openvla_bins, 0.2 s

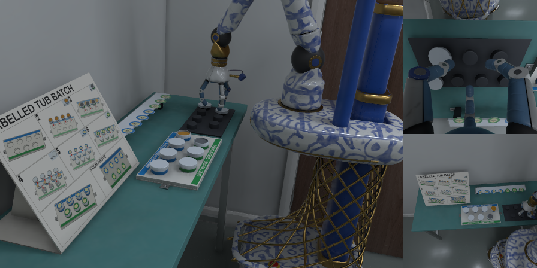R 55 -116 1538, -6 92 39, -69 25 -68, 65, tips 0 -41 146, 35 20 146, -35 20 146. Base. Camera 578, 6 -91 -40

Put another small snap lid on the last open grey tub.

141 117 156 128 128 128 117 128 128 128 128 128 128 128 128 128 128 128 128
